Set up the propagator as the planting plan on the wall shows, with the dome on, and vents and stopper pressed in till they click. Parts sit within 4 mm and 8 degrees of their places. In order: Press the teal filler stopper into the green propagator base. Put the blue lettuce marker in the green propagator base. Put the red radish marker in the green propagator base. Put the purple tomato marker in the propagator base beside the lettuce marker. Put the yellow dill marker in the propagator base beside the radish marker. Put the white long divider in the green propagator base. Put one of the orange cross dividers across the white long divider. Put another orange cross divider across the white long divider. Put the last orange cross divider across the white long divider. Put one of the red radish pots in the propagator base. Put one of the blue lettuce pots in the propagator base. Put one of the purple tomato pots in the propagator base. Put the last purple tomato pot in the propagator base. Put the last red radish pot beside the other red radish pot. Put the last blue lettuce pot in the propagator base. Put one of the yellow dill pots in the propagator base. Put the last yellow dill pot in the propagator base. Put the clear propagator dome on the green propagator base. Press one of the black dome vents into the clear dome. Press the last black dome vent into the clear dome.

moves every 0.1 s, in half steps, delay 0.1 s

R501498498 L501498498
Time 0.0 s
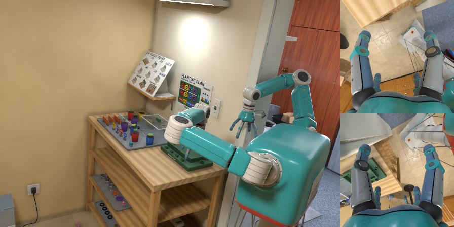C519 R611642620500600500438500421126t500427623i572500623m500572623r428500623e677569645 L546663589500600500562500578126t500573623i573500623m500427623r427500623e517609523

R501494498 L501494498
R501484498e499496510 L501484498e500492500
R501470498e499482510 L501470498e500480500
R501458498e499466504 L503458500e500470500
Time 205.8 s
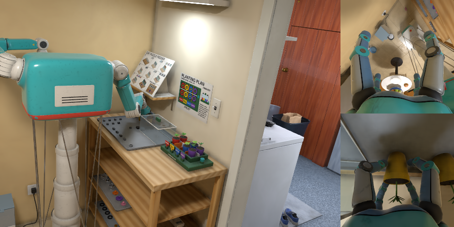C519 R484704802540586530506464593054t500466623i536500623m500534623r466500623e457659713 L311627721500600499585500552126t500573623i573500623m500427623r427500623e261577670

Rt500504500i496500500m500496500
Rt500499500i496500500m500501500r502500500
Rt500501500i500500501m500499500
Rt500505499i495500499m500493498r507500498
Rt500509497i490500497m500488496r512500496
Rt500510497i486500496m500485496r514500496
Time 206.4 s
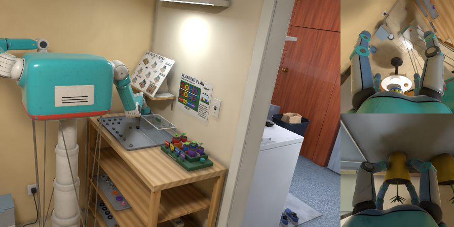C519 R484704802540587530506464593051t500468623i533500623m500532623r469500623e457659713 L311627721500600499585500552126t500573623i573500623m500427623r427500623e261577670

Rm500487496r513500496
hold
hold
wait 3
R477490491
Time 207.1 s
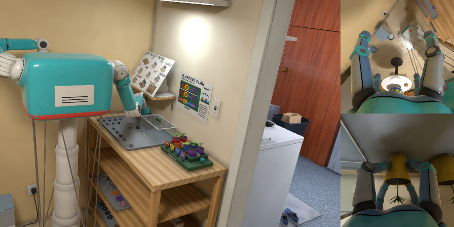C519 R484704802540587530507465593047t500470623i531500623m500530623r471500622e457659713 L311627721500600499585500552126t500573623i573500623m500427623r427500623e261577670

R452482480
R432486475
R421492471
R419496470
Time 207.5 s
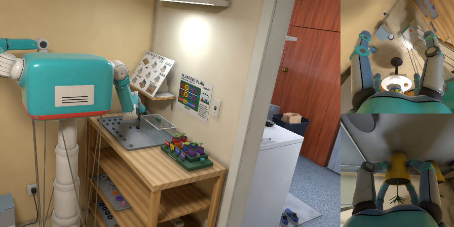C519 R472702798540587530506465593047t500470623i531500623m500530623r471500622e453662710 L311627721500600499585500552126t500573623i573500623m500427623r427500623e261577670

R421498471
R435506476
R455510484
R477508491
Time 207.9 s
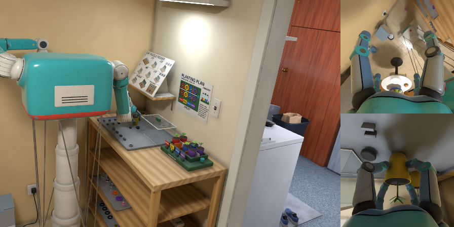C519 R457703793540586530506465593047t500470623i531500623m500530623r471500622e445665705 L311627721500600499585500552126t500573623i573500623m500427623r427500623e261577670

hold
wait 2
R501498498t500505499i493500499m500494499r506500499
Rt500499500i499500500m500499500r501500500
Rt500498500i501500500m500501500r499500500
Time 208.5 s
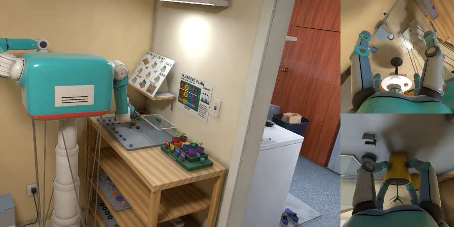C519 R455704792540586530506465593047t500469623i532500623m500530623r471500623e444666704 L311627721500600499585500552126t500573623i573500623m500427623r427500623e261577670

Rt500497500i503500500m500503500r497500500
Rt500497500i504500500m500504500r496500500
R500496500499500502500t500494500i507500500m500507500r492500500
R502494500496500507500t500494500i505500500
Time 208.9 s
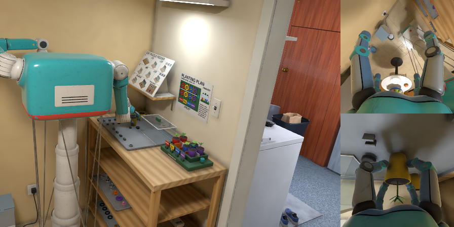C519 R455704792540586530506465593054t500466623i534500623m500533623r468500623e444666704 L311627721500600499585500552126t500573623i573500623m500427623r427500623e261577670

R502492500491500512500
R502492501486500520500
R504492501481500525500i501500500
R504490501479500525500m500501500r499500500
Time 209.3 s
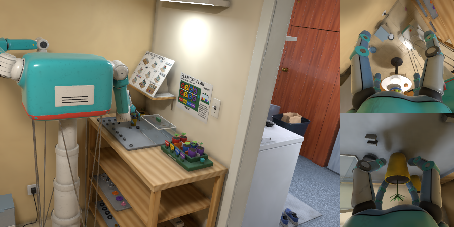C519 R455703792532592524509472595064t500461623i539500623m500539623r461500623e444665707 L311627721500600499585500552126t500573623i573500623m500427623r427500623e261577670

R504490501479500525500
R504490501480502527500
R504490501481502525500
R502492501485500522500
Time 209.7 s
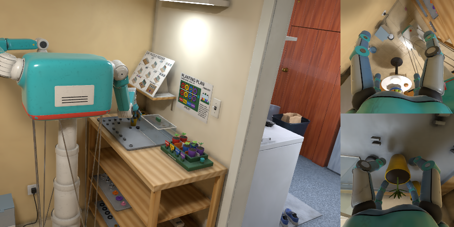C519 R456702792513599509514489598065t500460623i539500623m500539623r461500623e446661715 L311627721500600499585500552126t500573623i573500623m500427623r427500623e261577670

R502492501488500517500
R502494500492500510500
hold
hold
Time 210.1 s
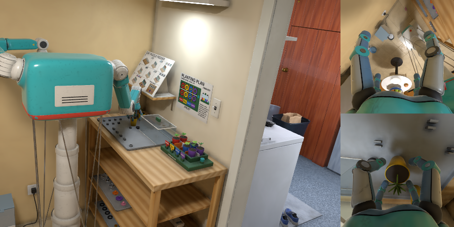C519 R456701793500600500514500599065t500460623i539500623m500539623r461500623e447658720 L311627721500600499585500552126t500573623i573500623m500427623r427500623e261577670

hold
R498498499t500505500i495500500m500495500r505500500
R498500499
Rt500505500i495500500m500495500r505500500
Rt500505500i495500500m500495500r505500500
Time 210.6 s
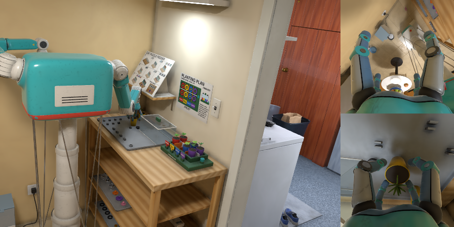C519 R455701793500600500514500599059t500464623i537500623m500537623r463500623e447658720 L311627721500600499585500552126t500573623i573500623m500427623r427500623e261577670

Rt500505500i495500500m500495500r505500500
Rt500505500i495500500m500495500r505500500
Rt500505500i495500500m500495500r505500500
Rt500500499i499500500m500501500r505500500
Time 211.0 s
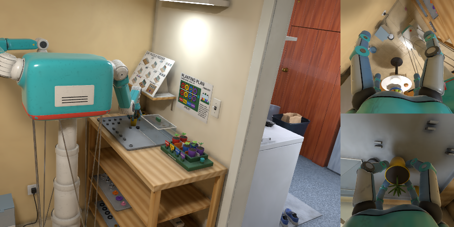C519 R455701793500600500514500599049t500469623i532500623m500531623r469500623e447658720 L311627721500600499585500552126t500573623i573500623m500427623r427500623e261577670

R500492498t500503499i495500499m500496499r504500499
R501470498t500507498i490500497m500490497r509500497
R503444495t500511497i485500495m500485495r513500495
R507432488t500510497
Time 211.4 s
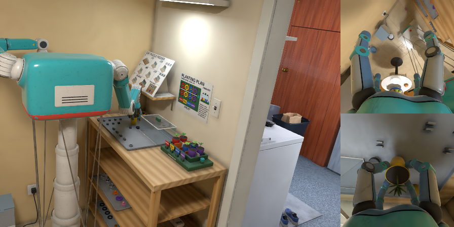C519 R455697792500600500514500599047t500470623i531500623m500531623r470500623e447658721 L311627721500600499585500552126t500573623i573500623m500427623r427500623e261577670

R512434481e528496495
R515434478502502500500e591480487
R522430464m500487496e648456475
R532426443e656440465
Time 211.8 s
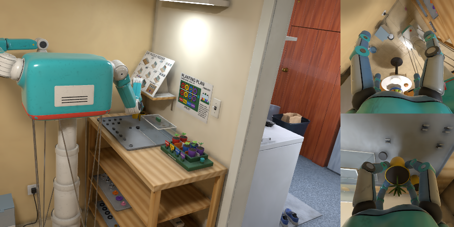C519 R458683789501600501515499599046t500470623i530500623m500530623r471500623e456656720 L311627721500600499585500552126t500573623i573500623m500427623r427500623e261577670

R540430427e631440455
R547438421499502502500e607444442
R555452419e596442430
R563464417e589438417
